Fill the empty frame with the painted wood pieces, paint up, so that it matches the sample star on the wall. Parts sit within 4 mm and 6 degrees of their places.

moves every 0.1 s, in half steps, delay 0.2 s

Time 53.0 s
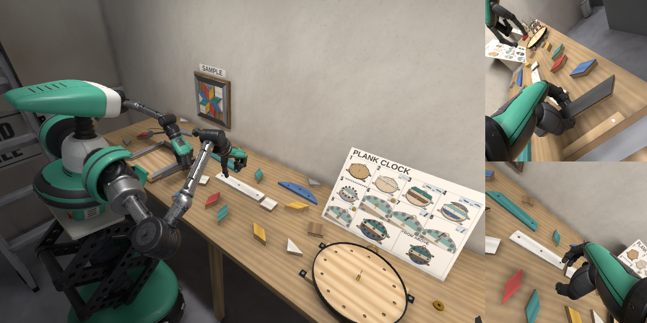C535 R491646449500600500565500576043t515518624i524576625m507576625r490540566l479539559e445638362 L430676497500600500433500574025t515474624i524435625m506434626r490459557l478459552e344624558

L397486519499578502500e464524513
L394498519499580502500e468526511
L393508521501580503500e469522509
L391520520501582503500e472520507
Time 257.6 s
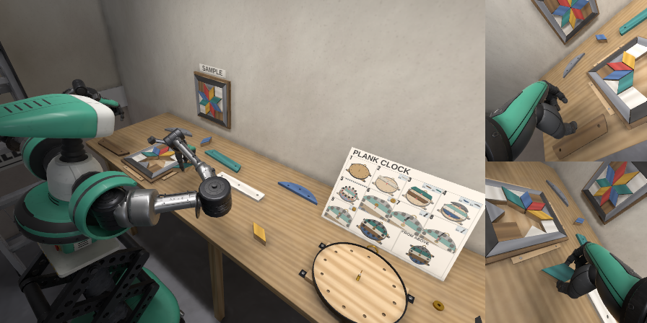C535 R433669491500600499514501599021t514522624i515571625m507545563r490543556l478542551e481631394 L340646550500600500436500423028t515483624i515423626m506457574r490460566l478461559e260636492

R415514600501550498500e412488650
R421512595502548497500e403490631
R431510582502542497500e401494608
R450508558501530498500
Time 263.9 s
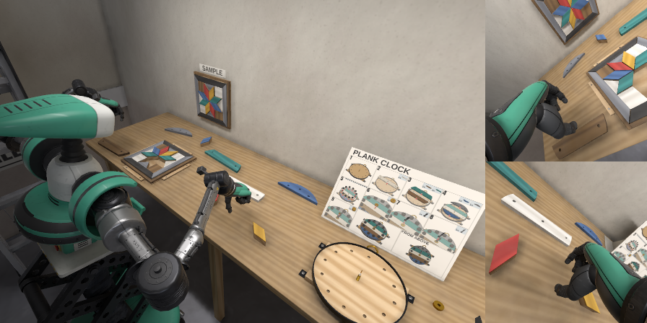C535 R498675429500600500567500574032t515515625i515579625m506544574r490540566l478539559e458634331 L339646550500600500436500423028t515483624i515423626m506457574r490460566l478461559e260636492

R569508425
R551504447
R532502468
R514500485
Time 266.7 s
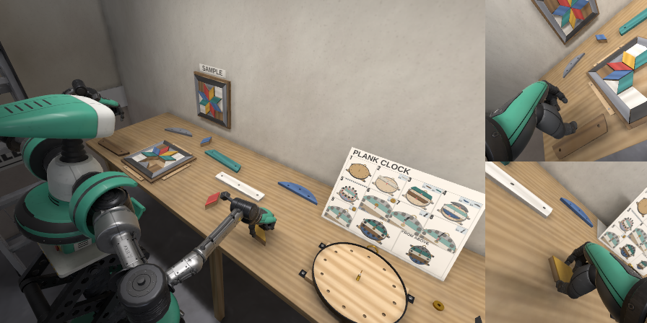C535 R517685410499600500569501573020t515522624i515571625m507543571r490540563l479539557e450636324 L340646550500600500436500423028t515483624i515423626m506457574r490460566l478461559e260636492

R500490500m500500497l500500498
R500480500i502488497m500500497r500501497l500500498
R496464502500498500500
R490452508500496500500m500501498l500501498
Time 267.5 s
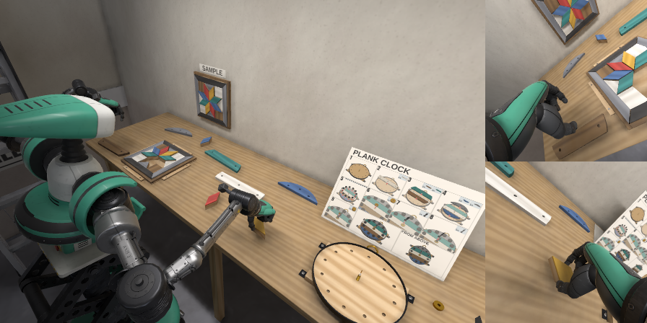C535 R514675412500600500566500575021t515522625i515571625m507544564r490541557l479540552e450635325 L340646550500600500436500423028t515483624i515423626m506457574r490460566l478461559e260636492

R402490583500466500500r499501499l500501499e529504522
R399490584502464501500e535498531
R397494584501464503500
R397492587501464503500
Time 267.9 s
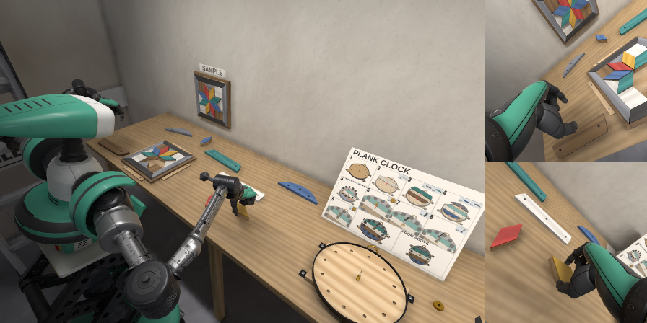C535 R497671427501600500550500587021t515522625i515571625m507545563r490542557l478541551e454635328 L340646550500600500436500423028t515483624i515423626m506457574r490460566l478461559e260636492

R398492585500464500500
R398490585502464501500
R398490585502464501500
R398492585502466501500t502513498r500501500
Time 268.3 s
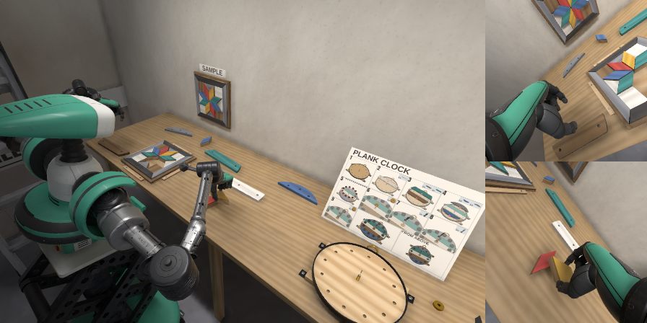C535 R475670444500600499525501597021t515522625i515571625m507545563r490542556l478541551e464634337 L340646550500600500436500423028t515483624i515423626m506457574r490460566l478461559e260636492

R398496585502466501500e551484604
R398498585502466501500e543480613
R398500585502464501500e534482620
R397506584502464501500e524492630
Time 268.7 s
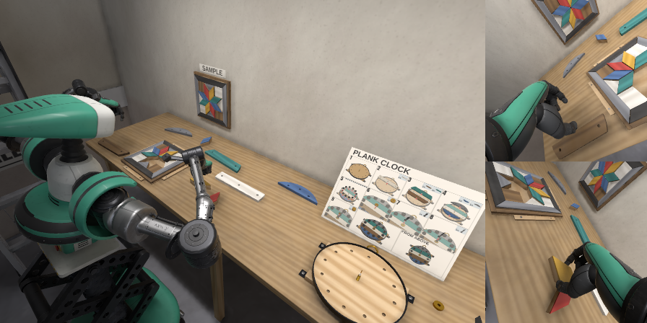C535 R453668462500600499500501600021t515522625i515571625m507545563r490543556l478541551e476632357 L340646550500600501436500423028t515483624i515423626m506457574r490460566l478461559e260636492

R398508585502466501500e512494634
R398508585502466501500e500494634
R398508585503464499500e488496631
R399508584503464499500e474500630
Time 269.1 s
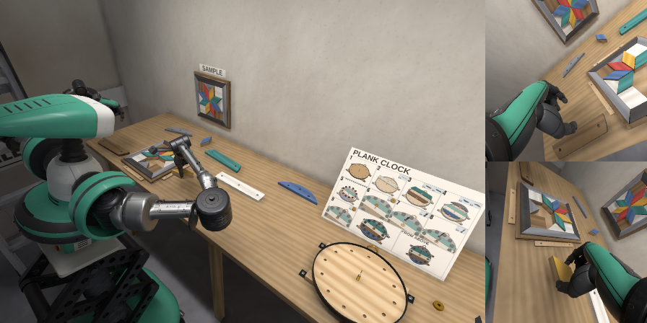C535 R432669479500600499475501597021t516522625i515571625m507545563r490543556l478541551e482629384 L340647550500600500436500423028t515483624i515423626m506457574r490460566l478461559e260636492

R398508585502466501500e463504625
R398510585502466501500e451508622
R400510586502466501500e440510616
R401510585502466501500e431512608
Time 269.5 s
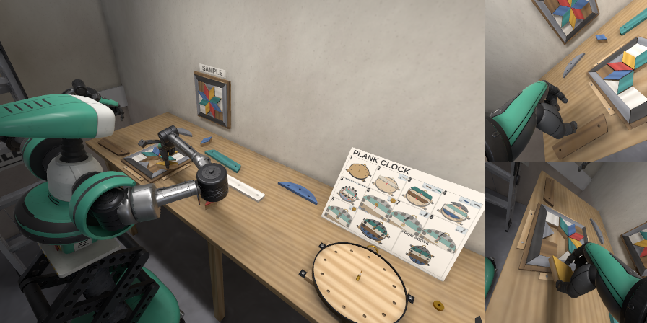C535 R410671497500600499451501587021t516522625i515571625m507545563r490543556l478541551e477628411 L340646551500600501436500423028t515483624i515423626m506457574r490460566l478461559e260636492

R410508578502468501500e427514596
R419506570503472499500e429516578
R441504553503478499500e443514554
R463502534503486502500e461508533
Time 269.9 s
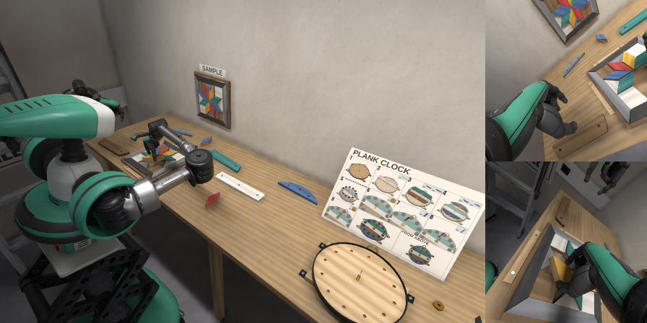C535 R389673514500600498431501572021t516522625i515571625m507545563r490543556l478541551e462630435 L340646551500600500436500423028t515483624i515423626m506457574r490460566l478461559e260636492

R485502517
hold
hold
hold
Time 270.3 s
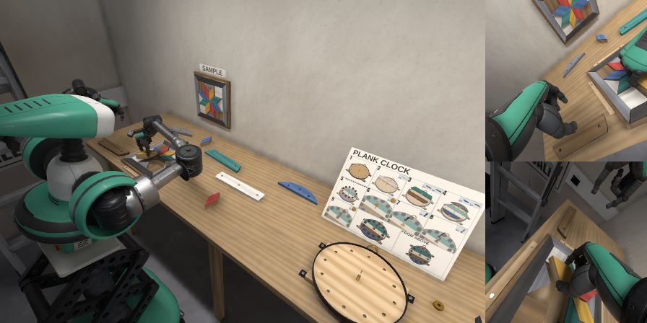C535 R380674522500600500423500564021t516522625i515571625m507545563r490543556l478541551e453632443 L340646551500600500436500423028t515483624i515423626m506457574r490460566l478461559e260636492

Rt500512497
hold
hold
R504500498498498499500
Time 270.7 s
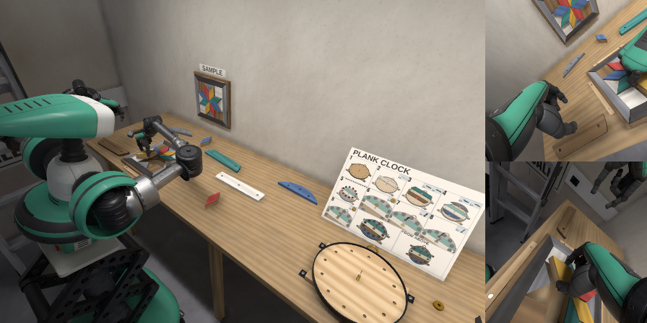C535 R380674522500600500424500564021t516522625i515571625m507545563r490543556l478541551e453632443 L340646551500600500436500423028t515483624i515423626m506457574r490460566l478461559e260636492

R506502499498496499500
R506504499
R503506499
R501510498
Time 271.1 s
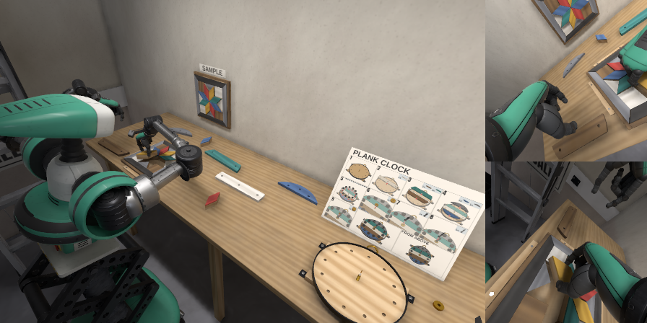C535 R381674522500600499423500564021t515522624i515571625m507545563r490543556l478541551e453633443 L340646551500600500436500423028t515483624i515423626m506457574r490460566l478461559e260636492

R498514499
R499510502
R500506504
R501504503
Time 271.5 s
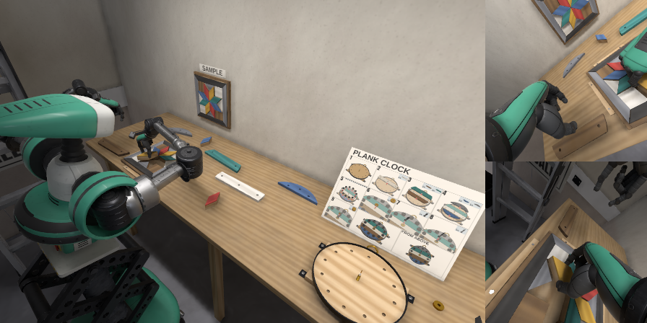C535 R381676522500600499422500563021t515522624i515571625m507545563r490543556l478541551e454634443 L340646551500600500436500423028t515483624i515423626m506457574r490460566l478461559e260636492

R500506500
R500508500
R500514500
R497516498
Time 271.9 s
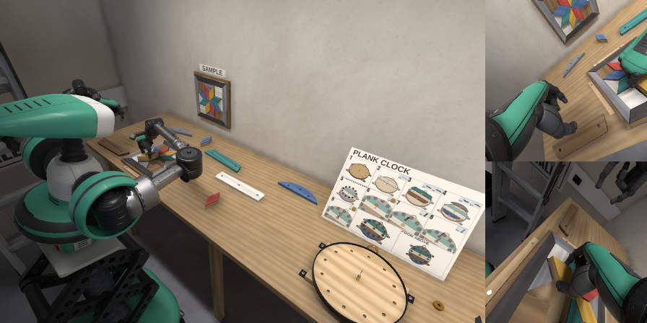C535 R381678522500600499423500563021t515522624i515571625m507545563r490543556l478541551e453635443 L340646551500600500436500423028t515483624i515423626m506457574r490460566l478461559e260636492

R494514499
R496508500
R498502499
hold
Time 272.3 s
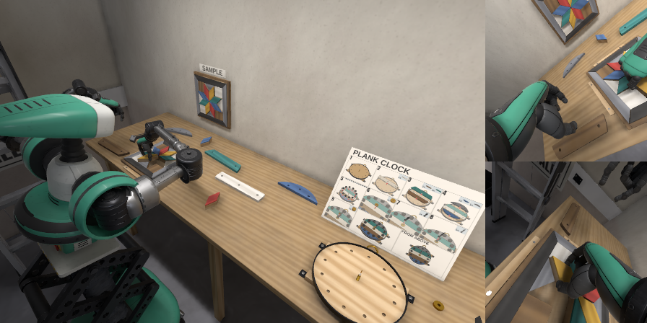C535 R380681522500600499422500563021t515522624i515571625m507545563r490543556l478541551e453636443 L340646551500600500436500423028t515483624i515423626m506457574r490460566l478461559e260636492

hold
R500500500t501510498i501491498
R500502500t500503500i500497500
Rt500499500i500501500
Rt500499500i500501500
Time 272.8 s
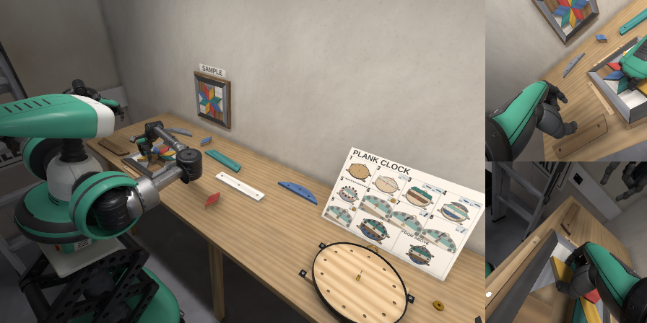C535 R380681522500600499423500563021t515522624i515571625m507545563r490543556l478541551e453636443 L340646551500600500436500423028t515483624i515423626m506457574r490460566l478461559e260636492

Rt500498500i500502500
Rt500498500i500502500
Rt500495500i500505500m500500502r500499501l500499501
Ri500504500m500499506r500498504l501497503
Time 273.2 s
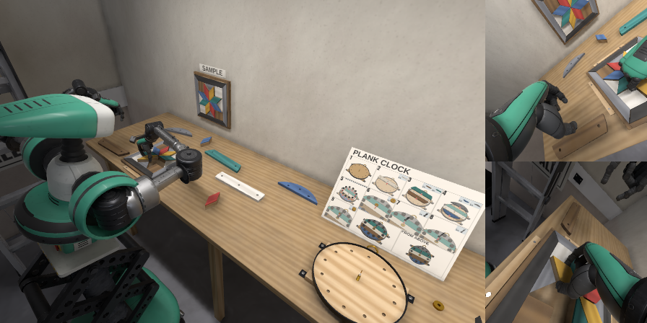C535 R380682522500600499423500563024t515520625i515573625m507545563r490543556l478541551e453637443 L340646551500600500436500423028t515483624i515423626m506457574r490460566l478461559e260636492

Rm500498507l500499504
Rm500499507r500499507l501499503
R501492498m500500505l501500505
R501482498m500501504r500500504
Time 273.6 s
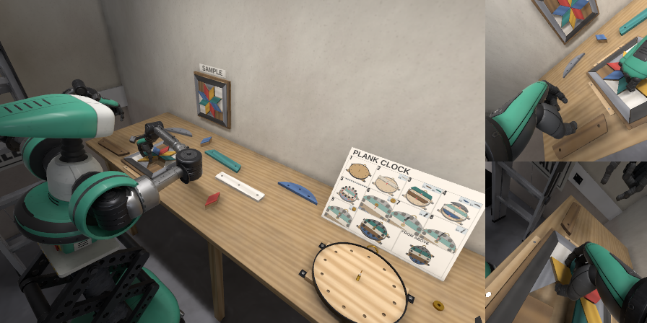C535 R380681522500600499423500563030t515516625i515578626m507543568r490541559l478539553e453637443 L340646551500600500436500423028t515483624i515423626m506457574r490460566l478461559e260636492

R500466500r500500502
R500452500l500500502
R500450500r500500501
R500460500e501476498
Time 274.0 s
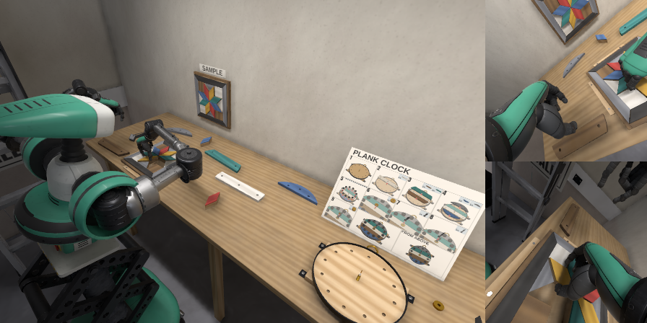C535 R380678522500600499423500563031t515515625i515578626m507544574r490540565l479539558e453635443 L340646551500600500436500423028t515483624i515423626m506457574r490460566l478461559e260636492

R498478499
hold
R500498500
hold
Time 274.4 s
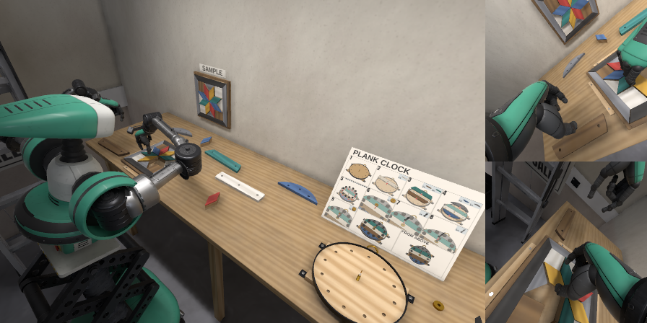C535 R380670522500600499423500563031t515515625i515578626m507544574r490540566l479539560e453631443 L340646551500600500436500423028t515483624i515423626m506457574r490460566l478461559e260636492

R500498500502500501500
B504505500
B511516500
B521529500
B528539500
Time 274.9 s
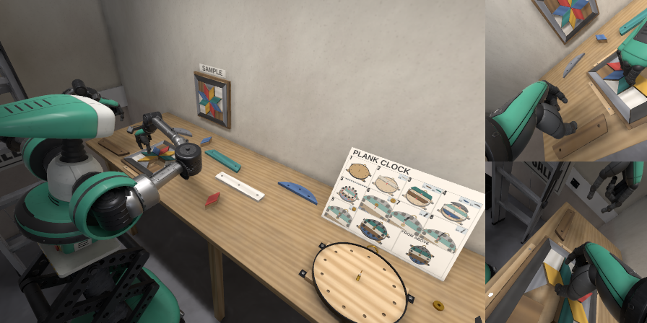C535 R380669522500600500422500563031t515515625i515578626m507544574r490540566l479539560e453631444 L340646551500600501436501423028t515483624i515423626m506457574r490460566l478461559e260636493

B532545501
B532546501
B530542500
L501496494500500500500 B524533500
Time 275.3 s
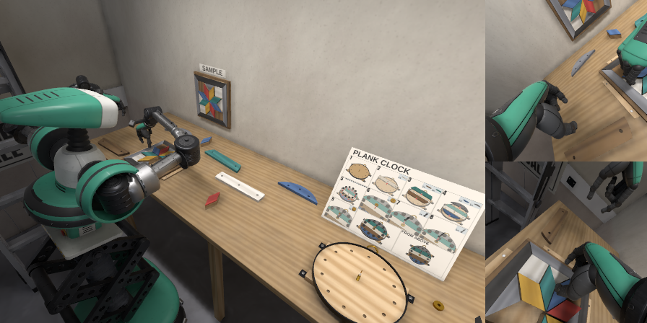C535 R375670541500600500422500563031t515515625i515578626m507544574r490540566l479539560e448631462 L335647569500600500436500423028t515483624i515423626m506457574r490460566l478461559e255636510

B516521500
hold
hold
hold
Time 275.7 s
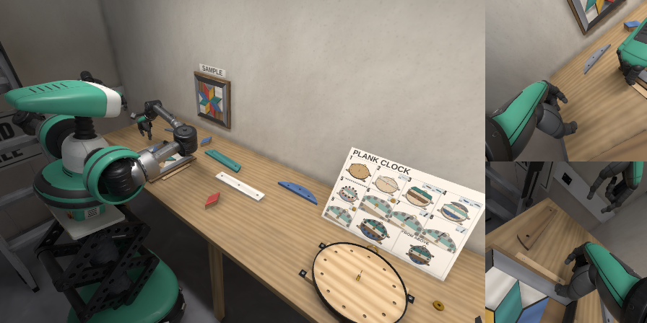C535 R371670558500600499422500563031t515515625i515578626m507544574r490540566l479539560e444631479 L330647587500600500436500423028t515483624i515423626m506457574r490460566l478461559e251636527

hold
hold
hold
hold
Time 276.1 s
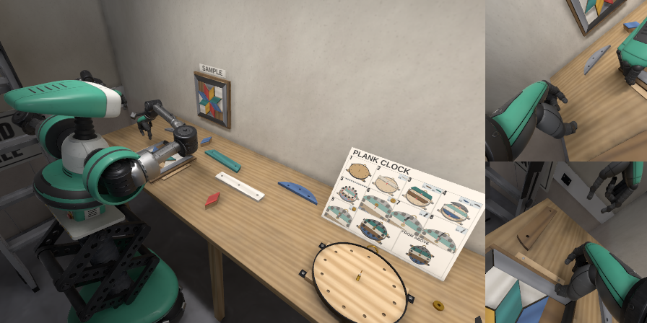C535 R371669557500600500422499563031t515515625i515578626m507544574r490540566l479539560e444631479 L331646585500600500436500423028t515483624i515423626m506457574r490460566l478461559e251636528

hold
R513500501500502500500
R531502507500504500500i500501500
R560504513500506500500
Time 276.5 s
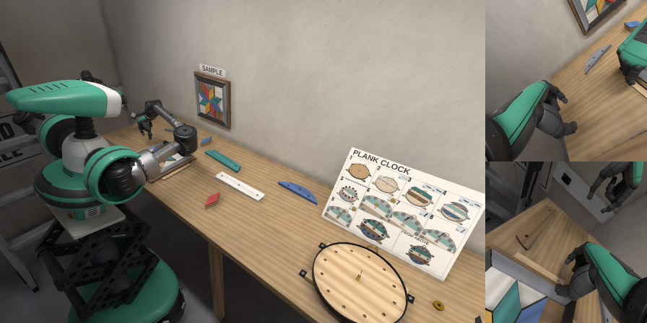C535 R371670558500600500422500563031t515515625i515578626m507544574r490540566l479539560e444631479 L331646586500600500436500423028t515483624i515423626m506457574r490460566l478461559e251636528

R584504516500510500500t500499500i500501500
R605504520500512500500
R617504523500514500500i500501500e528504473
R622506523500514500500e525504478
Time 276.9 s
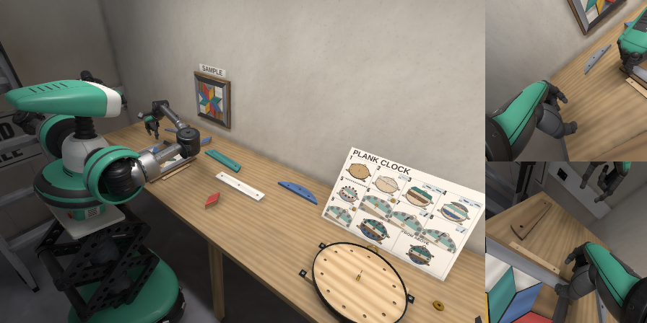C535 R382670560500600500425500567031t515515625i515579625m507544574r490540566l479539560e448633476 L330647586500600500436500423028t515483624i515423626m506457574r490460566l478461559e251636528

R624508524500514500500e520506482
R622512523498514499500e514510485
R623510526501514498500e508506491
R621512525501514498500
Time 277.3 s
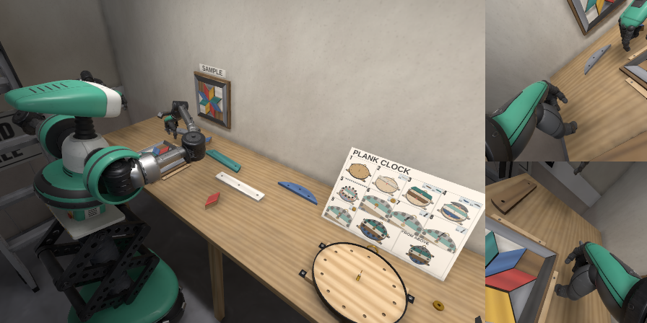C535 R407672565499600500432499574032t515514625i515579625m507544574r490540566l479539560e453634471 L330647586500600500436500423028t515483624i515423626m506457574r490460566l478461559e251636528

R620514522500514500500
R609512522500514500500
R594512518499512497500
R567508513499508497500
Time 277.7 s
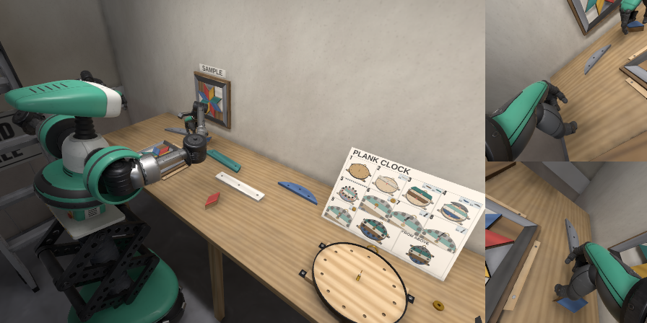C535 R433674571499600500440499580032t515514625i515579625m507544574r490540566l479539560e454636470 L330646586500600500436500423028t515483624i515423626m506457574r490460566l478461559e251636528

R543504510
R520500505501502498500
hold
hold
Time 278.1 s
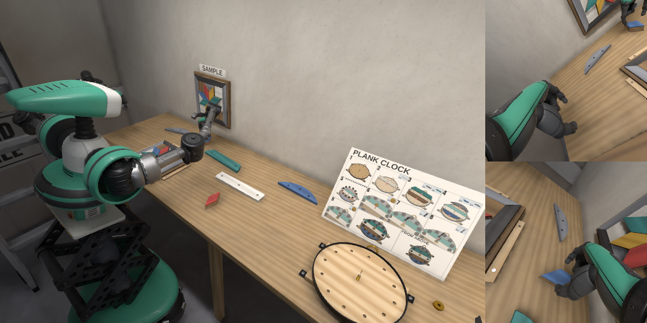C535 R448676574499600500445500584032t515514625i515579625m507544574r490540566l479539560e450636474 L331646586500600500436500423028t515483624i515423626m506457574r490460566l478461559e251636528

hold
hold
hold
hold
R499500502
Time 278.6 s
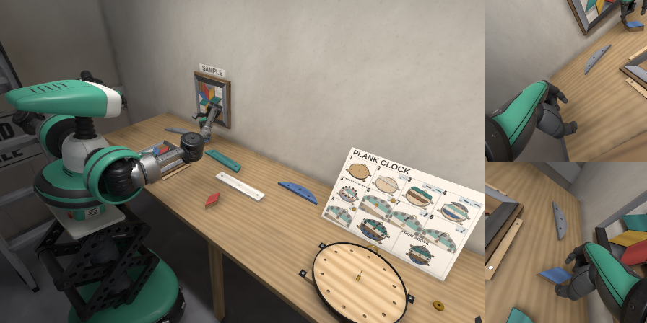C535 R449676574500600500446500584032t515514625i515579625m507544574r490540566l479539560e450636474 L330647586500600500436500423028t515483624i515423626m506457574r490460566l478461559e251636528

hold
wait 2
R500502500
R498508499
R498516499
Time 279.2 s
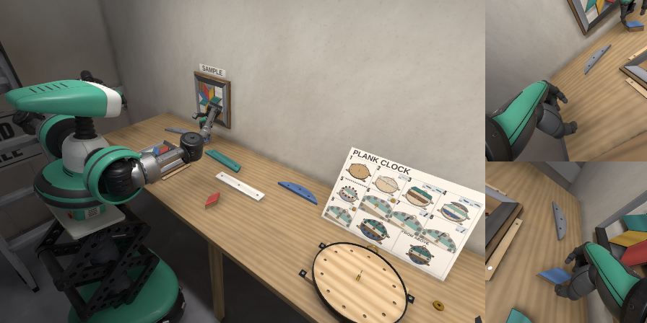C535 R449676575500600500446500584032t515514625i515579625m507544574r490540566l479539560e450636474 L330646586500600500436500423028t515483624i515423626m506457574r490460566l478461559e251636528

R498524499502502501500
R498526499
R498526499t500503500i500497500
R500518500t500505500i500495500
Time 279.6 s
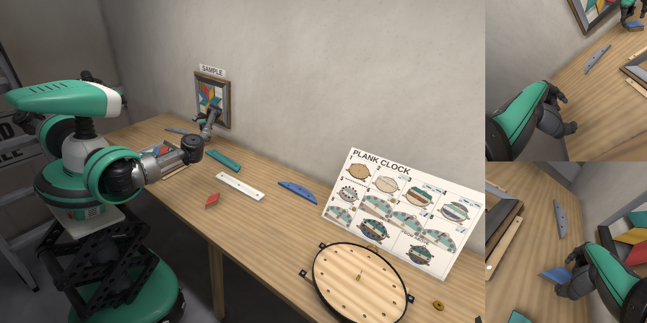C535 R448680575500600501446499584032t515514625i515579625m507544574r490540566l479539560e451638473 L330647586500600500436500423028t515483624i515423626m506457574r490460566l478461559e251636528

R498512499t500505500i500495500
R498506499t500505500i500495500
R501502498t500505500i500495500
Ri500495500
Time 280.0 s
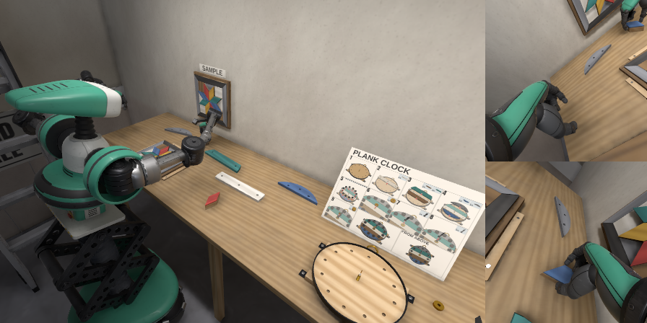C535 R448684575499600501446499584025t515519625i515574626m507544574r490540566l479539560e451640473 L330647586500600500436500423028t515483624i515423626m506457574r490460566l478461559e251636528

Rt500501499i500498499
Rt501506499i501494499m500500499r500500499l500500499
Rt500511498i501490498m500500497r500500497l501500497
Rt500512498i501489498
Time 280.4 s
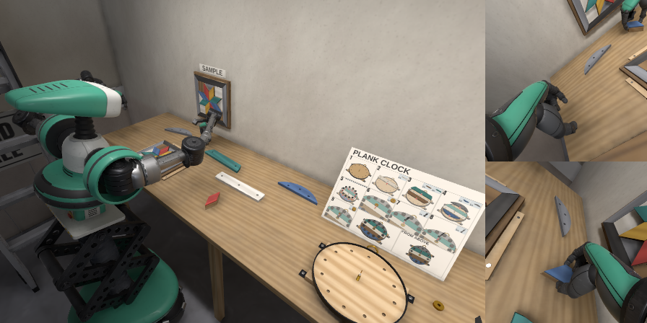C535 R448684574499600501446499584022t515521624i515572625m507544574r490540566l479539560e451640473 L330646586500600500436500423028t515483624i515423626m506457574r490460566l478461559e251636528

Rt500512498i501488498m500500497r500500497l501501497
Rt501512498m500500497r500500497
Rm500500497r500500497l500500498
R500498500m500500497r500500497l500500498
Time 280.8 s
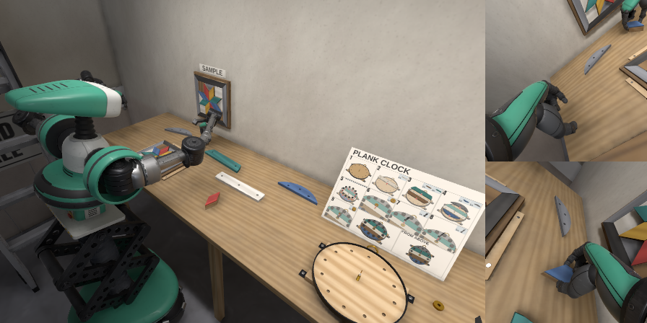C535 R448684574500600501446499584021t515522624i515571625m507544570r490540562l479540556e451640473 L330646586500600500436500423028t515483624i515423626m506457574r490460566l478461559e251636528

R500490500
R498480499m500500497r500501497l500501498e503484499
R496464495500498500500
R490452489500494500500m500500497r500501498l500501498
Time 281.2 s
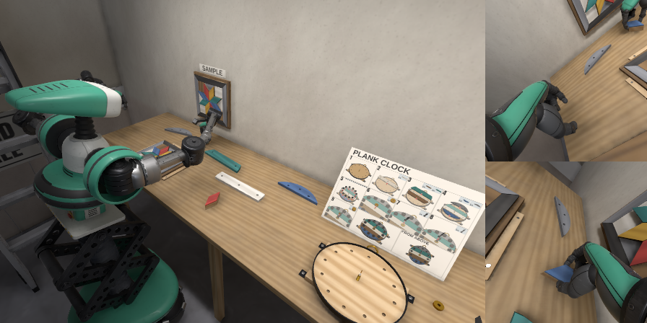C535 R448683575499600501446499584021t515522625i515571626m507544567r490540559l479540554e451640473 L331647586500600500436500423028t515483624i515423626m506457574r490460566l478461559e251636528

R477450472500484500500
R459456452500474500500
R441466428499464502500m500501499r500501499l500501499
R427476413499454502500e539498451
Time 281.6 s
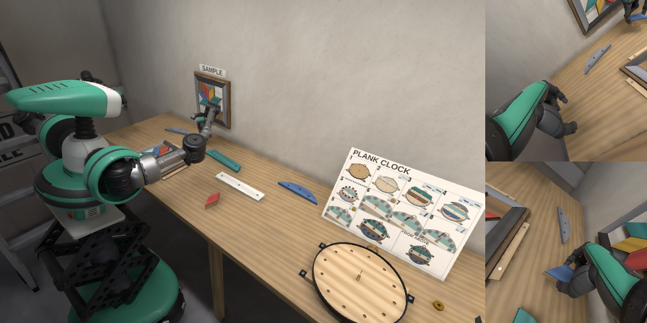C535 R445674570500600501440499580021t515522625i515571626m507544564r490541557l478541551e453636471 L330647586500600500436500423028t515483624i515423626m506457574r490460566l478461559e251636528

R418482405497450501500
R415486401497448501500
R414496400497446501500
R415502401499446502500e517516468
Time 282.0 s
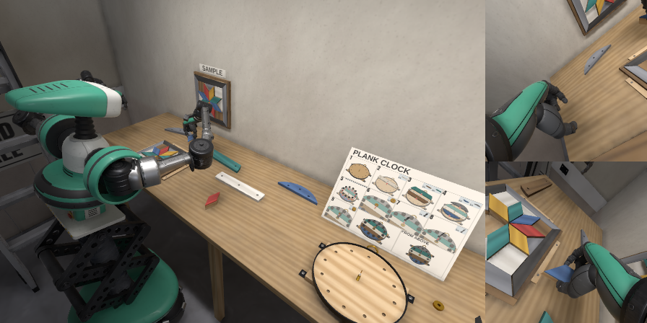C535 R430669552500600501418500557021t515522625i515571626m507545563r490542556l478542551e461636461 L331646586500600500436500423028t515483624i515423626m506457574r490460566l478461559e251636528

R415510401499446502500e514514473
R415516401497448501500e509516477
R421518407497452501500e504518490
R432514420497456501500e501514494
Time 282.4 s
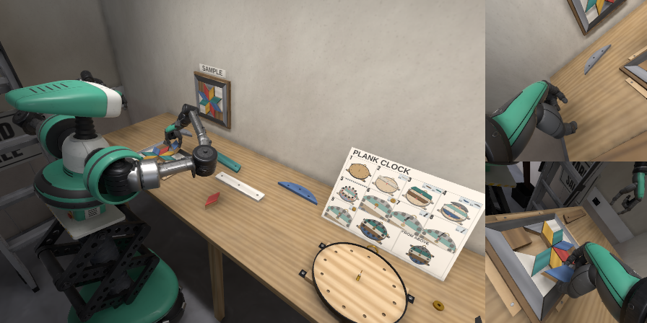C535 R412670532500600501403500523021t515522625i515571626m507545563r490542556l478542551e465639453 L331647586500600500436500423028t515483624i515423626m506457574r490460566l478461559e251636528

R449512441496468502500
R466506463498480503500
R484504481499490502500
hold
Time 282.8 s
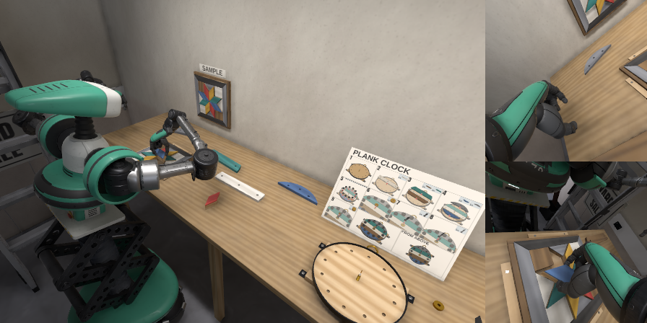C535 R400673517500600500400500496021t515522625i515571626m507545563r490542556l478542551e466642452 L330646586500600500436500423028t515483624i515423626m506457574r490460566l478461559e251636528

R498500499
hold
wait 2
R500504500501498503500
R500510500
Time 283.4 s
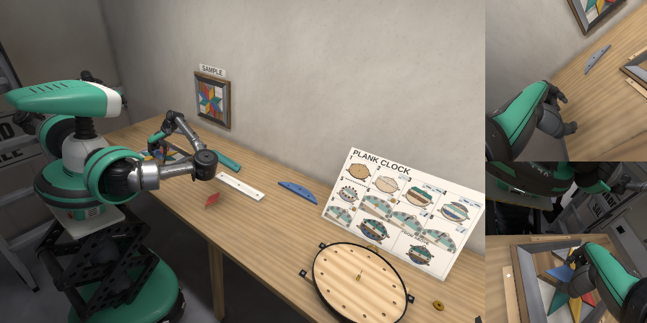C535 R399673516500600500400500493021t515522625i515571626m507545563r490542556l478542551e466643452 L330647586500600500436500423028t515483624i515423626m506457574r490460566l478461559e251636528

R500514500
R500514500
R501510503
R501506503
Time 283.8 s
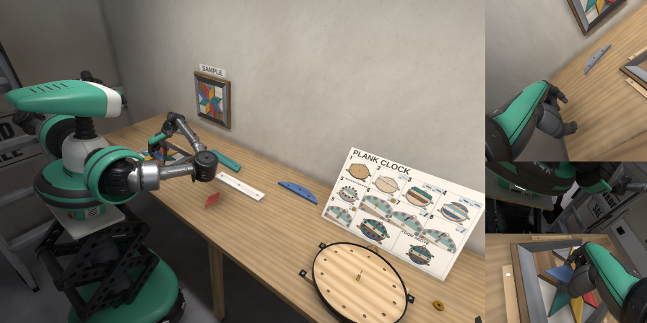C535 R398676516499600500400499492021t515522625i515571626m507545563r490542556l478542551e466644451 L331647586500600500436500423028t515483624i515423626m506457574r490460566l478461559e251636528

R501504503
R500506500
R500510500
R500514500
